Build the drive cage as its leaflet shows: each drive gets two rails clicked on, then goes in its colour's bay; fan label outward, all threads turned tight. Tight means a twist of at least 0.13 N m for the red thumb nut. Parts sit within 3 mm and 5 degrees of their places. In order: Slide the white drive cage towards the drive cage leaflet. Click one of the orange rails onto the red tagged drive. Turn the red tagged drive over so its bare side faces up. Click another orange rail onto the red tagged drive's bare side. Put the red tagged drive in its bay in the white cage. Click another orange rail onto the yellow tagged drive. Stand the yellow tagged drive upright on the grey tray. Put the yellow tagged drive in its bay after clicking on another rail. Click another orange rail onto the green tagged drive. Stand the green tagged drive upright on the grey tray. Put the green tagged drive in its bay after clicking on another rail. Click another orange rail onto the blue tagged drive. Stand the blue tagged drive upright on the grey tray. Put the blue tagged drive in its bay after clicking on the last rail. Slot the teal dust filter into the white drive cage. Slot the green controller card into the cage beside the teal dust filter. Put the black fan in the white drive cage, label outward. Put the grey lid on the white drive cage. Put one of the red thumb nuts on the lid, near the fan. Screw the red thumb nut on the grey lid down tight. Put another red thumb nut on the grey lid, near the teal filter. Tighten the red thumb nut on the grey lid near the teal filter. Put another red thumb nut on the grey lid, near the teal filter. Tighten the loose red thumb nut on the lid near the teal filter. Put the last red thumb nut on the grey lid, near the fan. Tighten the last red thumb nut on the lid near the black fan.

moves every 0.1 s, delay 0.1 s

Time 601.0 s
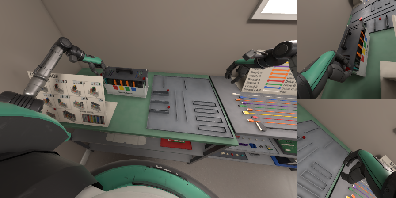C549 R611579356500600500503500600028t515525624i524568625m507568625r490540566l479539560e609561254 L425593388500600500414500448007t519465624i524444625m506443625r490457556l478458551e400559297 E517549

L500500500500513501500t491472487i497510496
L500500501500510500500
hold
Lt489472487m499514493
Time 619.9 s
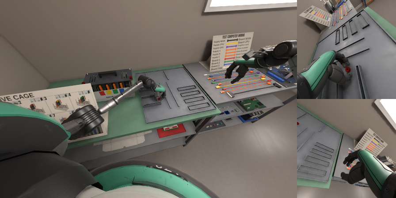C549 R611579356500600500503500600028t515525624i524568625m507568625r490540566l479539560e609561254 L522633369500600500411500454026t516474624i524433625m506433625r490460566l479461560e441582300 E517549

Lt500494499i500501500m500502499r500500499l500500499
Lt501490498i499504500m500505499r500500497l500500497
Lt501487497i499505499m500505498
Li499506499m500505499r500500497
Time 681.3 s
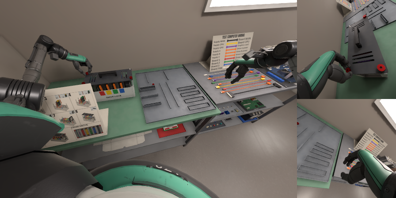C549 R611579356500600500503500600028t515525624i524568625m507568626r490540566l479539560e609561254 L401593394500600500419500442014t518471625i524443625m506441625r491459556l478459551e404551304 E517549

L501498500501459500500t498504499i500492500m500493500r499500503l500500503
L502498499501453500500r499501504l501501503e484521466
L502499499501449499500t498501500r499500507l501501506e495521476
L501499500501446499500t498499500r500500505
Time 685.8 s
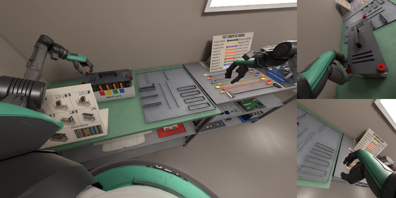C549 R611579356500600500503500600028t515525624i524568625m507568626r490540566l479539560e609561254 L401593394500600500416500445027t514474624i524433625m506433626r490459565l478461559e405551305 E517549

L500499499
hold
hold
L499499499501483500500
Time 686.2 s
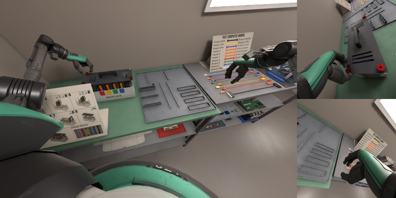C549 R611579356500600500503500600028t515525624i524568625m507568625r490540566l479539560e609561254 L401593394500600500416500445026t515473625i524433625m506433626r490460566l479461559e404551305 E517549

L498498499501466501500
L499498498501458500500
L501498499501454499500
L501499500501451499500
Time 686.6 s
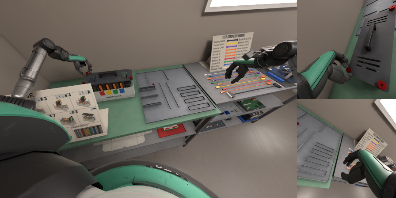C549 R611579356500600500503500600028t515525624i524568625m507568625r490540566l479539560e609561254 L400592393499600500454499411026t515473625i524433625m506433626r490460566l479461559e397558294 E517549

L501501501501449500500
L501501501501460500500
L501500501501481500500
hold
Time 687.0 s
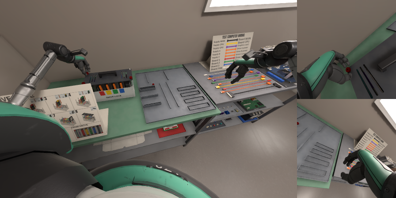C549 R611579356500600500503500600028t515525624i524568625m507568625r490540566l479539560e609561254 L400593393500600501515501401026t515473625i524433625m506433626r490460566l479461559e393561286 E517549

hold
hold
hold
L500501500
hold
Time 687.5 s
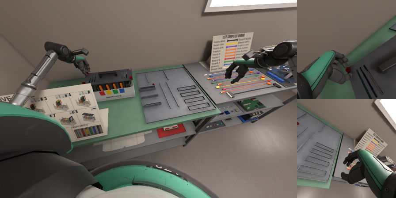C549 R611579356500600500503500600028t515525624i524568625m507568625r490540566l479539560e609561254 L400593393499600500516501401026t515473625i524433625m506433626r490460566l479461559e394561287 E517549

hold
hold
L499499500500500499500t500494500i500504501m500506500
hold
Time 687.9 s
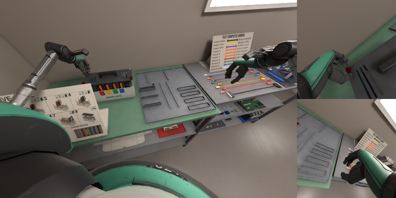C549 R611579356500600500503500600028t515525624i524568625m507568625r490540566l479539560e609561254 L400593393500600500516500401025t515473625i524433625m506433626r490460566l479461559e394561286 E517549

Lt500494500i500505500m500506500
Lt500495500i500507500m500506500
Lt500499500i500507500m500506500
Li500507499m500501499
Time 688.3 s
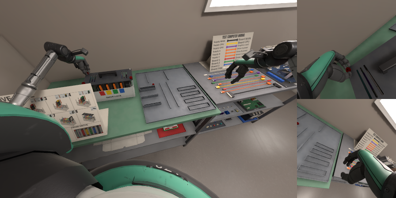C549 R611579356500600500503500600028t515525624i524568625m507568625r490540566l479539560e609561254 L400593393500600500516500401013t515468625i524440626m506440626r490460566l479461559e394561287 E517549

Li500508499
L500500499t501489497i499505498m500506497
Lt502478493i497508497m499511496r500500497l500500498
Lt503473490i497510495m499514495
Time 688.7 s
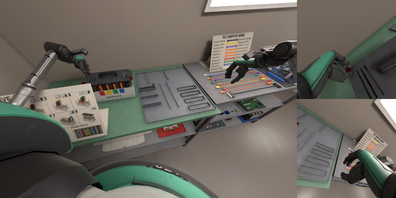C549 R611579356500600500503500600028t515525624i524568625m507568625r490540566l479539560e609561254 L400593393500600500516500401010t514468625i525444626m506441625r490460566l479461559e393561286 E517549

Li497511495r500500497l501500497
Lm500513494r500500497
Lt504473489i497512495m500515493l501499498
L499499500500501500500t504470487i497514495m499516492r500500497l500500498
L499499500500510500500t504472488i497513495r500500497l500500498
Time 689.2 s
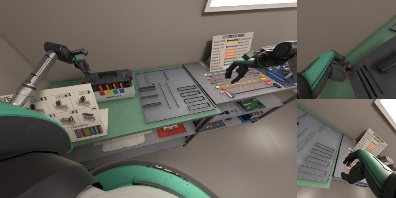C549 R611579356500600500503500600028t515525624i524568625m507568625r490540566l479539560e609561254 L400593393500600500516500401008t514466625i524444625m507441626r490460562l479460556e393561286 E517549

L499499500500520500500t503476491i497510496m499513494l500500498
L499500500500524500500t503473489i496511495m500514493r500499497l500499498
L499500501500523500500t503470487i496513494m500515492l500499498
L499499501500515500500t502468485i496516493m499517491
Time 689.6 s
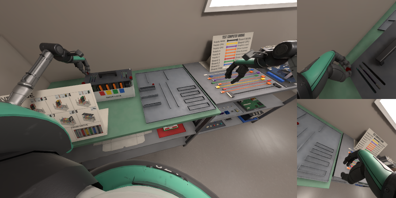C549 R611579356500600500503500600028t515525624i524568625m507568625r490540566l479539560e609561254 L400593393500600500492500400008t517466625i524444626m506442626r490460559l479460553e393560287 E517549

L500499500500506500500t500468485m500515492r500499499l500499499
Lt499468485l500499499
Lt498469485r500499499
L500499500
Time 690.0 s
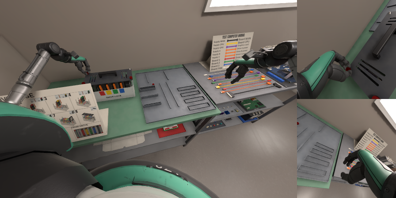C549 R611579356500600500503500600028t515525624i524568625m507568625r490540566l479539560e609561254 L399593393500600500478500402007t519465624i524443626m507443626r490459557l478459551e393560288 E517549

hold
Lt497468485r499499499
hold
hold
hold
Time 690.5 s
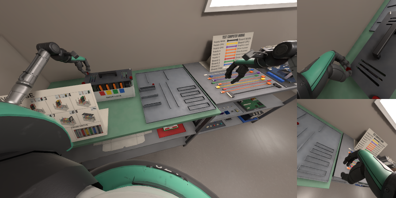C549 R611579356500600500503500600028t515525624i524568625m507568625r490540566l479539560e609561254 L400593393500600500478500402008t519466625i524443626m507443626r490458556l478458551e393560288 E517549

Lt496468485r500499500
hold
hold
L501498500500508500500
L501498500500516500500t495468485i497516493
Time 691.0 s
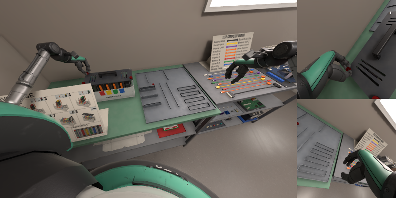C549 R611579356500600500503500600028t515525624i524568625m507568625r490540566l479539560e609561254 L400593393500600500477500403008t518466624i524443626m507443626r490457556l478458551e393560288 E517549

L501499500500518500500
L501499500500517500500t494471487i497514494m498514493
L501499500500511500500t495469486
Lt496468485m498516492
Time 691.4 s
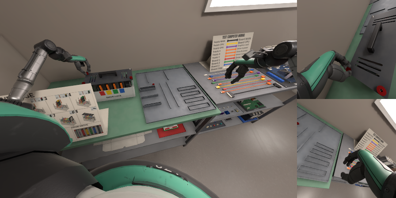C549 R611579356500600500503500600028t515525624i524568625m507568625r490540566l479539560e609561254 L400593393500600500455500411008t517466624i525444625m507442626r490457556l478458551e395558291 E517549

Li496514494
Lt496468485
hold
hold
L500499500500506500500
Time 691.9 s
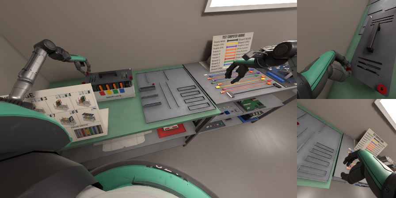C549 R611579356500600500503500600028t515525624i524568625m507568625r490540566l479539560e609561254 L400593393500600500452500412008t516466625i524444625m508442626r490457556l478458551e395558292 E517549

L500499500500512500500
L501499500500514500500
L501499500500513500500
L501499500500508500500
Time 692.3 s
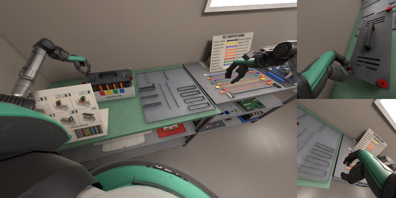C549 R611579356500600500503500600028t515525624i524568625m507568625r490540566l479539560e609561254 L400593393500600500443501418008t517466625i524444625m508442626r490457556l478458551e397557295 E517549

hold
hold
Lt495468485i497514494
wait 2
L501499499499507500500
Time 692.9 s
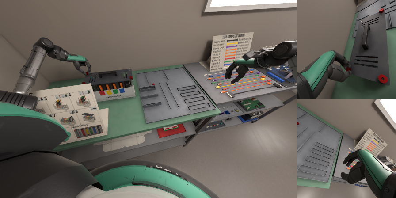C549 R611579356500600500503500600028t515525624i524568625m507568625r490540566l479539560e609561254 L400593394500600501435501424008t517466625i525444625m508442626r490457556l478458551e398556296 E517549

L501500499499513500500t494468485i496512495
L501500499500510500500
hold
hold
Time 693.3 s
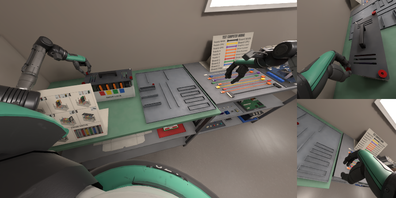C549 R611579356500600500503500600028t515525624i524568625m507568625r490540566l479539560e609561254 L400593393501600500427501432008t516466625i524444625m508442626r490457556l478458551e400554299 E517549

hold
hold
L501500499499507500500
L501500499499513500500
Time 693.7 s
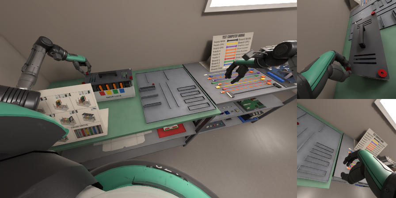C549 R611579356500600500503500600028t515525624i524568625m507568625r490540566l479539560e609561254 L400593393501600501426501433008t516466625i524444626m508442626r490457556l478458551e400555299 E517549

L501500499499510500500
hold
L500500500500501501500
hold
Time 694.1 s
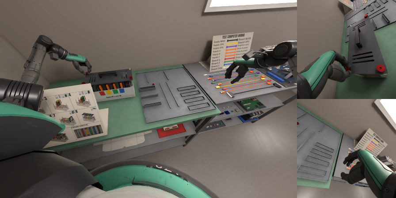C549 R611579356500600500503500600028t515525624i524568625m507568625r490540566l479539560e609561254 L400593393501600500419500442008t516466625i523445625m508441626r490457556l478458551e403552303 E517549

hold
L499500500500501500500t495483494i499506498m498509496
Lt500501500i500501500m500501500
Li500499500m500499500
Lt500501500i500498500m501498500
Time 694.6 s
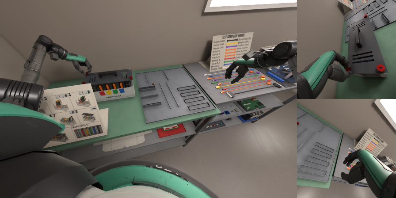C549 R611579356500600500503500600028t515525624i524568625m507568625r490540566l479539560e609561254 L400593393500600500418500442009t516466625i524444626m508441626r490457556l478458551e403551304 E517549

Lt499501500m500498500
Lt499502500i500498500m500497500
Lt498508499i500491499m500492499r500502503l500501503
L500498500t498506499i500489499m499492498r500503504
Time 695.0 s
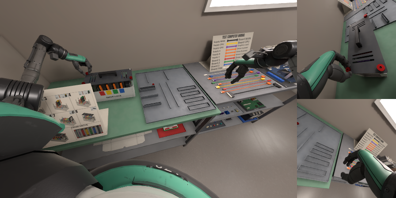C549 R611579356500600500503500600028t515525624i524568625m507568625r490540566l479539560e609561254 L400593393500600500418500442015t517469625i524441626m508438627r490457556l478458551e403551304 E517549

L501491500t499504500i500492500m498496499r500502507l501502506
L502482500t499500500i500498500m498500500
L509476502500499500500r500501503l500500503
L519475504500498500500r500500502l500500502
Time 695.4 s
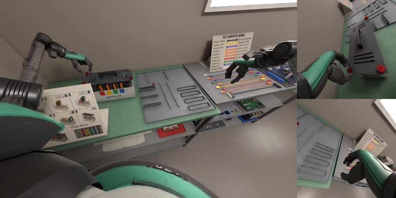C549 R611579356500600500503500600028t515525624i524568625m507568625r490540566l479539560e609561254 L401589393500600500418500443028t515475625i524432625m507432625r490460562l479461557e403550304 E517549

L534478506500498500500t500499500m500501500r500500502l500500502
L546481509500498500500r500500502
L551483511500497499500r500500502
L549483511500497499500
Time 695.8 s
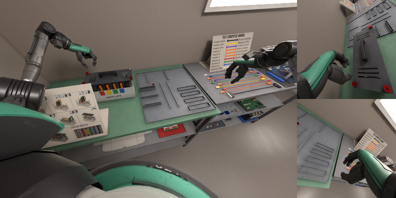C549 R611579356500600500503500600028t515525624i524568625m507568625r490540566l479539560e609561254 L414579396500600500420500440026t515474624i524433625m506433625r490460565l478461559e404551305 E517549

L538487508500498500500
L525491505
L512495502
L504498500
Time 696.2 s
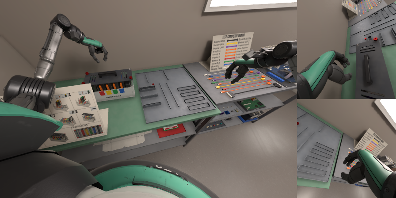C549 R611579356500600500503500600028t515525624i524568625m507568625r490540566l479539560e609561254 L430574399499600500422499438026t515473624i524433625m506433625r490460566l478461559e409552308 E517549

hold
hold
hold
B501497500
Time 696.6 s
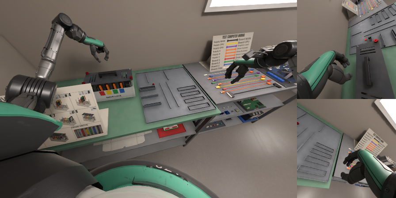C549 R611579356500600500503500600028t515525624i524568625m507568625r490540566l479539560e609561254 L432573399500600500422500438026t515473624i524433625m506433625r490460566l478460559e410552308 E517549

B506487500
L501499500500499500500 B512474500
B518463500
B522454500
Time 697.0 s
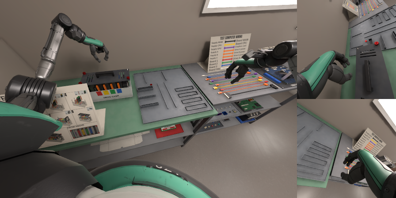C548 R612578356501600500503500600028t515525624i524568625m507568625r490540566l479539560e609561254 L432573400501600500422501437026t515473624i524433625m506433625r490460566l478461559e410552308 E516549

B524449500
B524449500
B523452500
B520459500
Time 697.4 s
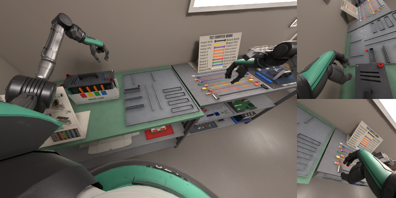C549 R611579356500600500503500600028t515525624i524568625m507568625r490540566l479539560e605561253 L431573399500600500422500437026t515473624i524433625m506433625r490460566l478461559e406552308 E517549

B515469500
B508482500
hold
hold
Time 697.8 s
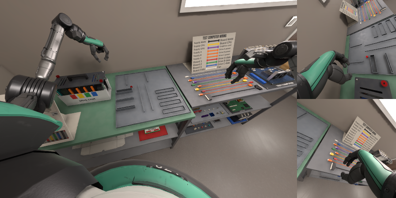C549 R611580356499600500503500600028t515525624i524568625m507568625r490540566l479539560e606561253 L431573399499600500422499437026t515473624i524433625m506433625r490460566l478460559e407552308 E517549

hold
hold
hold
hold
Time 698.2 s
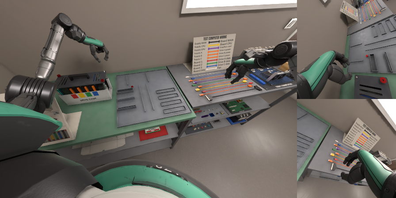C549 R611579356500600500503500600028t515525624i524568625m507568625r490540566l479539560e609561254 L432573400500600500422500437026t515473624i524433625m506433625r490460566l478460559e410552308 E517549

hold
hold
hold
hold
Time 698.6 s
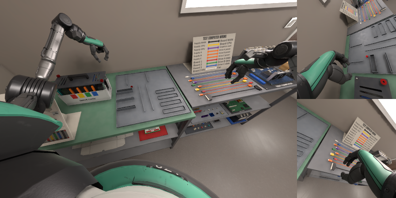C549 R611579356500600500503500600028t515525624i524568625m507568625r490540566l479539560e609561254 L432573400500600500422500437026t515473624i524433625m506433625r490460566l478460559e410552308 E517549

L507508501
L514519503
L521532505500499500500
L526542506500498500500
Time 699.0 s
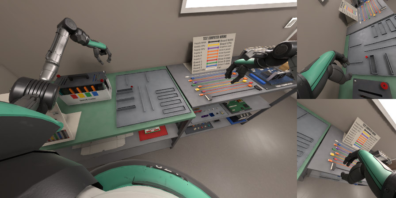C549 R611579356500600500503500600028t515525624i524568625m507568625r490540566l479539560e609561254 L435579400500600500423500437026t515473624i524433625m506433625r490460566l478461559e411554308 E517549

L529547506
L530548506500498500500
L530547506
L530547506501499500500
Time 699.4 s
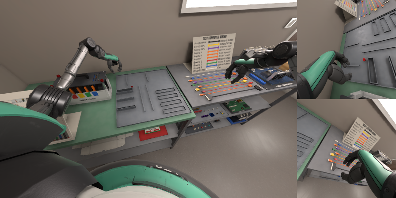C549 R611579356500600500503500600028t515525624i524568625m507568625r490540566l479539560e609561254 L447596403500600499424500435026t515473624i524433625m506433625r490460566l478460559e417562308 E517549

L530546506501498500500
L529545505
L523536505
L515524504501499500500
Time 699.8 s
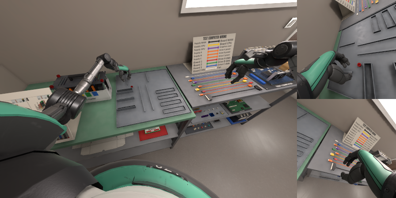C549 R611579356500600500503500600028t515525624i524568625m507568625r490540566l479539560e609561254 L460617405500600499426500433026t515473624i524433625m506433625r490460566l478460559e427568309 E517549

L507511502
hold
hold
L504503496500505500500
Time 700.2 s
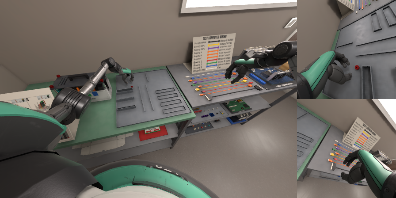C549 R611579356500600500503500600028t515525624i524568625m507568625r490540566l479539560e609561254 L464623406500600500426500433026t515473624i524433625m506433625r490460566l478460559e431568310 E517549

L510507492500511501500
L513510491500513501500
L512512491500512500500
L506514494500507500500
